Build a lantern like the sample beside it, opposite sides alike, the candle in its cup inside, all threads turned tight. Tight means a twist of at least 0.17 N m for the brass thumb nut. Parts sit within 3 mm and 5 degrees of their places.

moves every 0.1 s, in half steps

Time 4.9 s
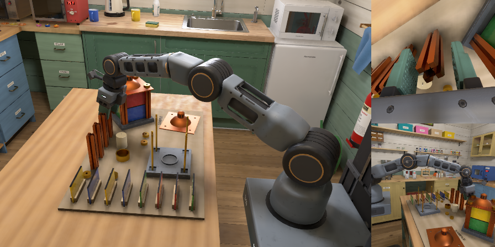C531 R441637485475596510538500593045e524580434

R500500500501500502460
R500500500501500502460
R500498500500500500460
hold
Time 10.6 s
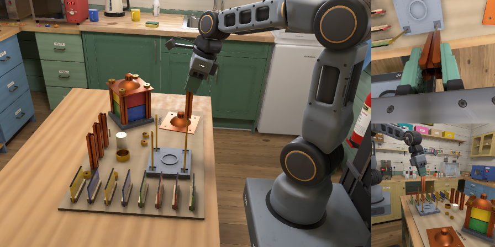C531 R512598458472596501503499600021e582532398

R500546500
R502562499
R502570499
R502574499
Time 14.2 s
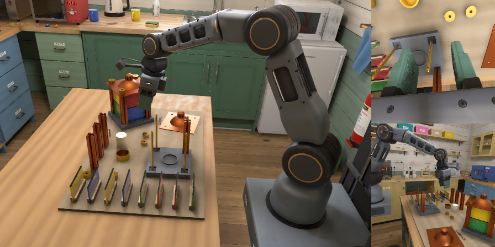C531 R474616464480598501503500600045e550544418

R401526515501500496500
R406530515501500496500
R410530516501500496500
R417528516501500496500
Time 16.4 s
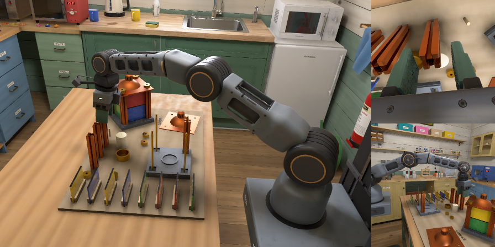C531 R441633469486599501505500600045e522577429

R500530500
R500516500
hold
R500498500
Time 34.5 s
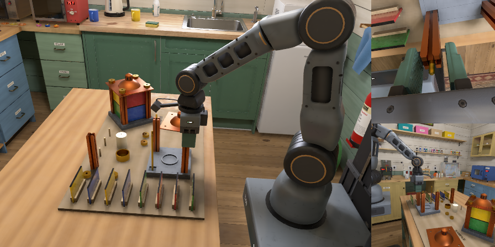C531 R512627433500600500502500600032e575533400

R481432500
R448460503
R416492508
R398510510
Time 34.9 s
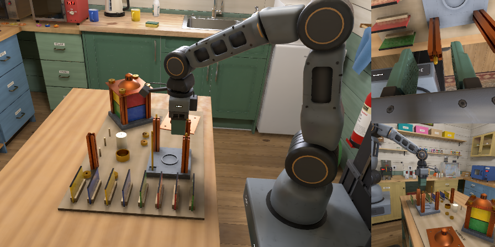C531 R501618434500600500502500600045e570533402

R399514507
R399514507
R397516508
R399516507
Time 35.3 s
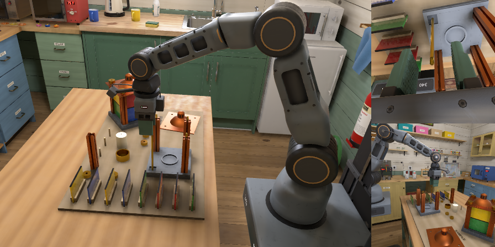C531 R478621436500600500502500600045e551540408

R399514507
R397514508
R399516507
R407516507
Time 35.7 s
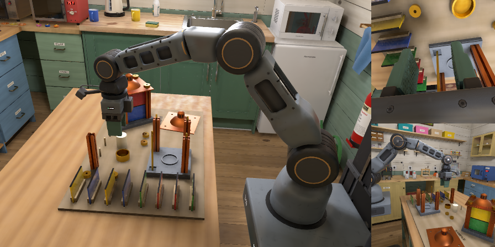C531 R456623437500600500502500600045e534553412

R420512506
R445508506
R470506504
R487502500
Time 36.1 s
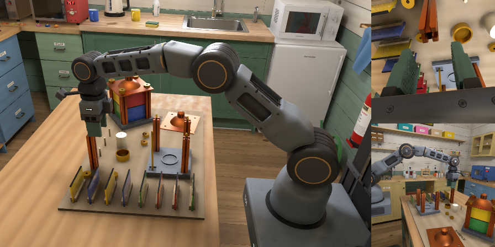C531 R444625438500600500502500600045e524565414

R496502499
hold
hold
R492512501500504500500
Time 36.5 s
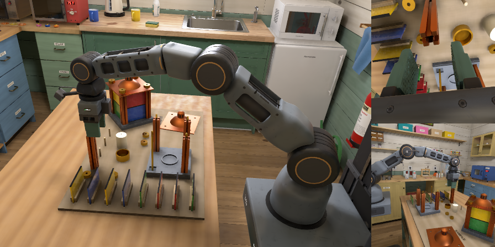C531 R443625438500600500502500600045e523565414

R483526500
R483538500
R492540501
R498536501
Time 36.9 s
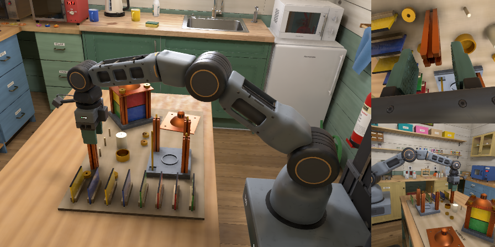C531 R440633438500600500504500600045e520570414

R500530500500502500500
R502518499
hold
hold
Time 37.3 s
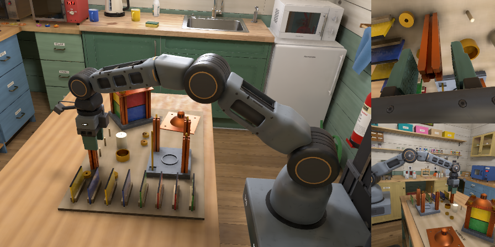C531 R440637438500600500505500600045e520571414

R500498500500500500460
R500500500500500500460
R500500500500500500460
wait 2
R500500500500500500461
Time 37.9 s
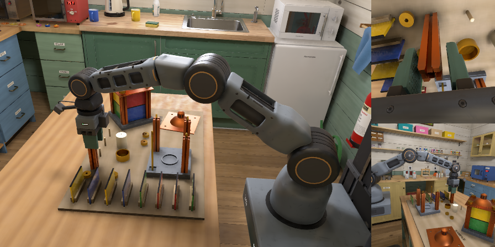C531 R440637438500600500505500600030e520571414

hold
hold
hold
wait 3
R498474501
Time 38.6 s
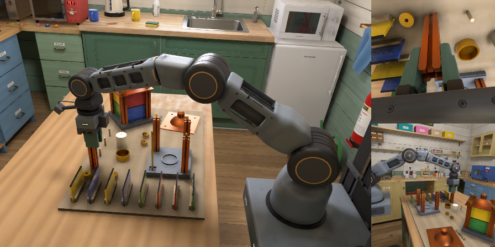C531 R440637438500600500505500600021e520571414

R498448501
R500430500
R504424499
R521424495
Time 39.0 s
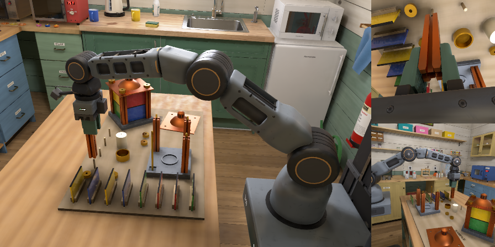C531 R440623438500600500505500600021e521568414

R545434491
R569440487500498500500
R583448484
R589450482
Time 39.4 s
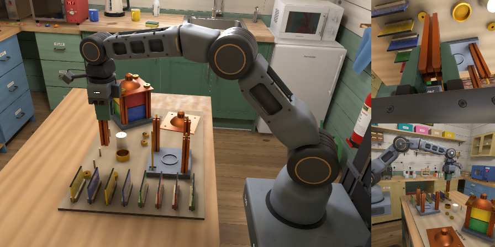C531 R454610435500600501504499600021e534552410

R591450481
R592450483
R590452484
R581456485
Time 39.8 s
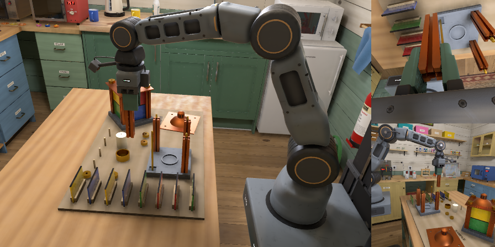C531 R474599432499600501504499600021e554539405

R571460486
R554470490
R532482495
R512494498
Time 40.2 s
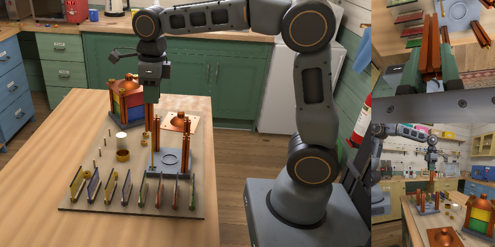C531 R486593429500600500504500600021e565534402

hold
R500500500
hold
R501500504
R501504521500498500500
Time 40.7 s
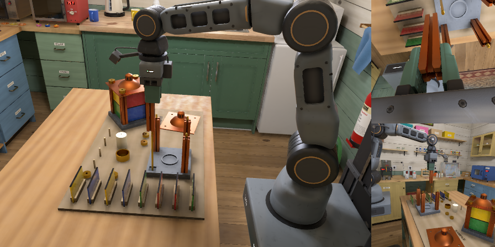C531 R487593429500600500504500600021e566534402

R502512535
R500518525
R501518508
R502516499
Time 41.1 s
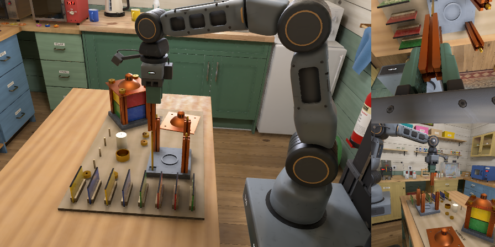C531 R487596434500600500503500600021e564535403

R500512500
R500508500
hold
hold
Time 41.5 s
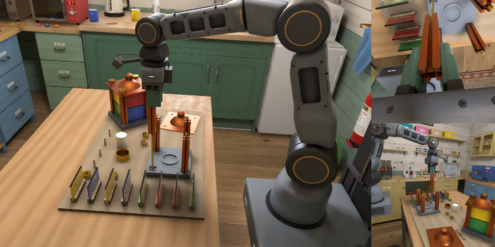C531 R487598434500600500503500600021e564535403

R500498500
R500502500
R500520500
R500544500
R500560500
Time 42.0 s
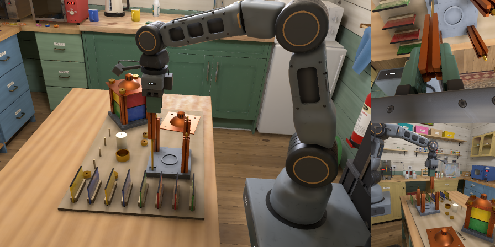C531 R487605434500600500503500600021e563535404

R502570499
R502574499
R502574499
R500572500
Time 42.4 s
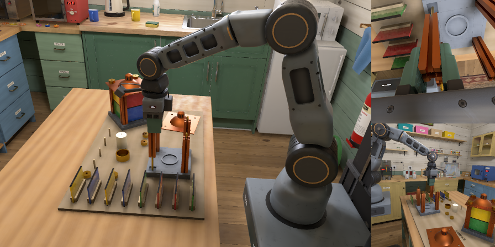C531 R487621434500600500503500600021e559537405

R500568500
R502552499
R502534499
R502522499
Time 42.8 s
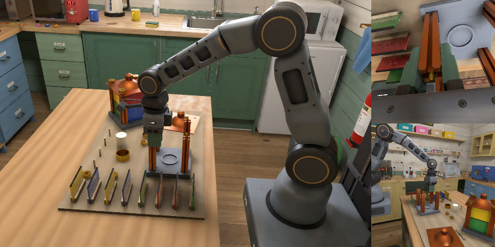C531 R487632434500600500503500600021e554539407

R500516500
hold
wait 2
R500500500500500500511
hold
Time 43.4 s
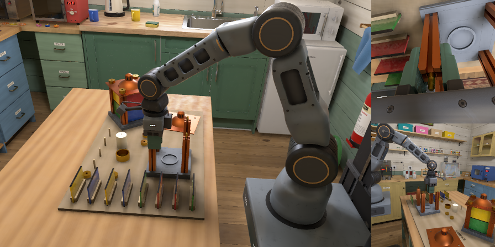C531 R487633434500600500503500600021e553539408

hold
hold
hold
hold
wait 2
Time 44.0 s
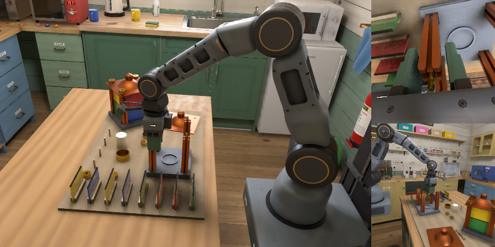C531 R487633434500600500503500600032e553539408

R500474500
R500446500500500500527
R493428504501502502500
R481430513500506500500
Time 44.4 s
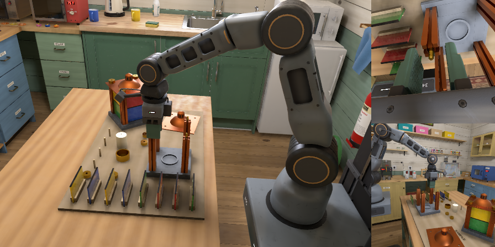C531 R486621435499600501504499600032e557538406

R453454531500514500500
R426484549500524500500
R412500558499530498500
R416508556500530500500
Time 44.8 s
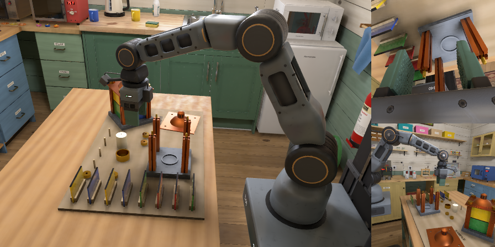C531 R470617445500600500523500597059e546544411

R430534547501532502500
R448564535500534500500
R467588522500532500500
R483600512503530501500
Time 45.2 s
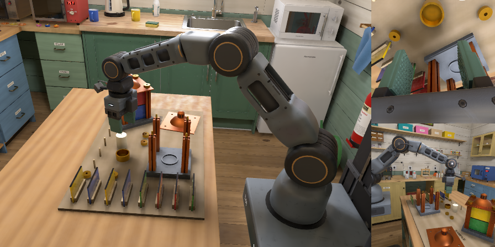C531 R460632452500600500545500589059e534555418

R491602505503528501500
R493594504500526500500
R493570504500520500500
R497544503501512502500
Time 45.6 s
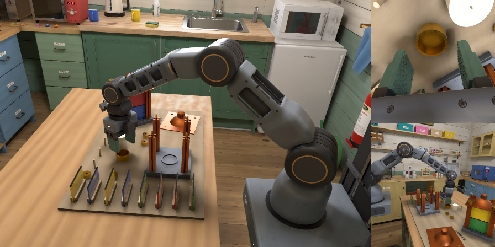C531 R458649453501600501560499580059e528563421

R500520500501506502500
R500506500
hold
hold
R499516498
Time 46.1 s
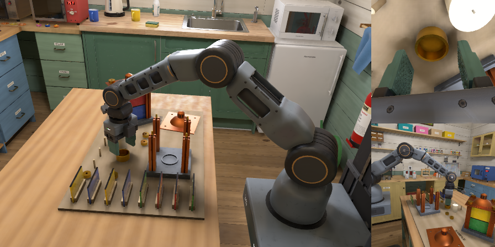C531 R458651453500600501561499579059e527564421

R499532496
R499536498
R500528500
R502516499
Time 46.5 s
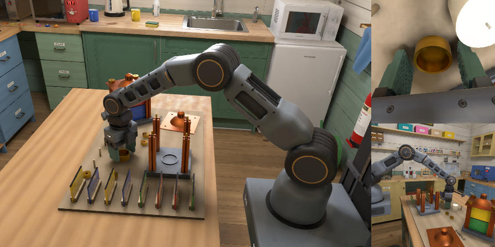C531 R458658453500600501561499579059e525567422

hold
hold
R498498501500500500460
R498500501500500500460
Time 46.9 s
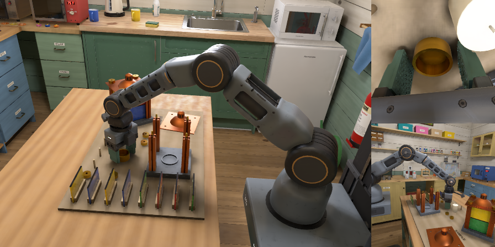C531 R458659453500600501561499579059e525567422

R500500500500500500460
hold
R500500500500500500460
R500500500500500500460
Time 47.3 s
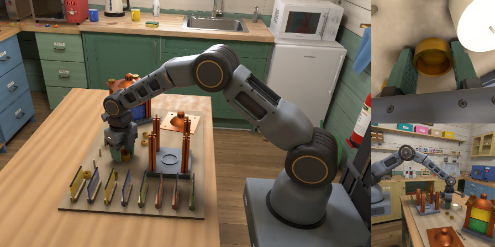C531 R458659453500600501561499579045e525567422

R500500500500500500490
R500500500500500500490
R500500500500500500490
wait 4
R500476500
R500452500
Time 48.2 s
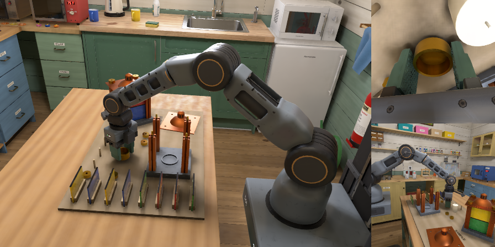C531 R458655453500600501561499579045e525566422

R504430499500492500500
R508418499500484500500
R512408498500478500500
R512400498499476498500
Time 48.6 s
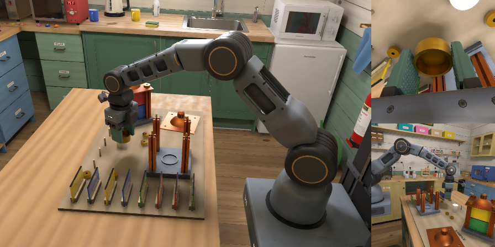C531 R460637452500600501550499586045e531558419

R515398499499474498500
R520404497500472500500
R548428492500472500500
R576458489500472500500
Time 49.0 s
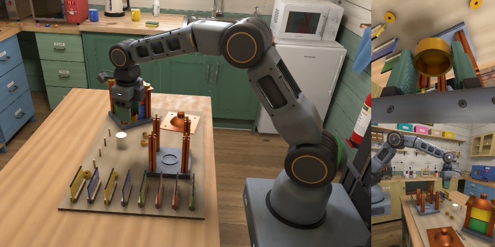C531 R468619451500600501531499595045e540549416

R594476485500472500500
R600488483500472500500
R598492483499474498500
R592492485499476498500
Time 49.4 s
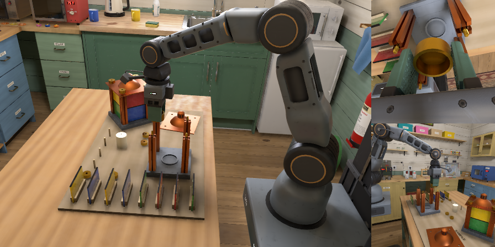C531 R490616448500600501511499599045e557538410

R568494489500482500500
R544496493500490500500
R520498497499496498500
hold
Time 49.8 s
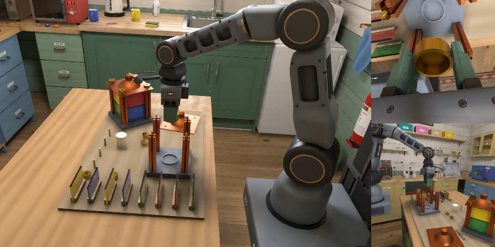C531 R498615446500600501504499600045e566535406

R500502500
hold
R500504500
R500524500
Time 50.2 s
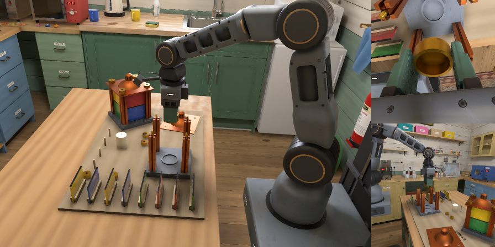C531 R498616446500600501504499600045e565535406

R500550500
R500570500
R500580500
R500582500
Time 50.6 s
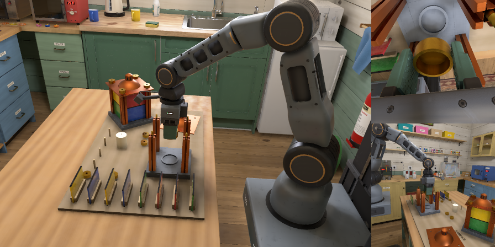C531 R498632446500600500504500600045e560537409

R502580499
R502580499
R500574500
R500552500
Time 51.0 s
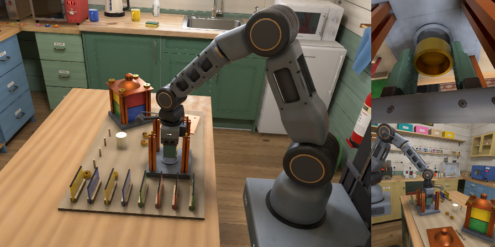C531 R498649446500600500504500600045e552542414

R502532499
R500520500
R500514500
R500506500
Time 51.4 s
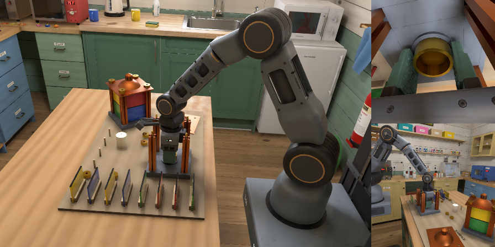C531 R498653446500600501503499600045e549544416

hold
hold
R502500499500500500511
hold
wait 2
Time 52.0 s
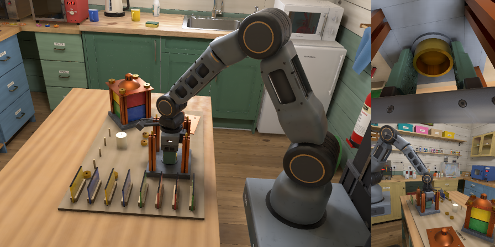C531 R498654446499600501503499600050e549544416

hold
hold
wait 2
R500476500
R500452500
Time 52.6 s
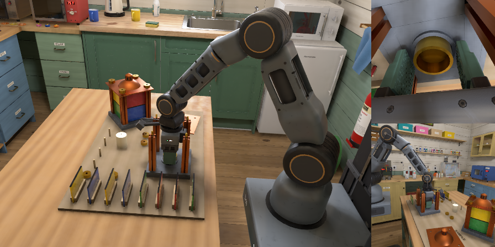C531 R498652446500600501504499600056e550543415

R500432500
R498422501
R498418501
R500418500
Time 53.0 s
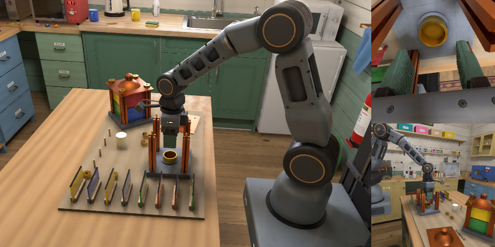C531 R498635446499600501504499600056e558538411

R498420501
R493420504500498500495
R473422514499496498500
R453432524499494498500
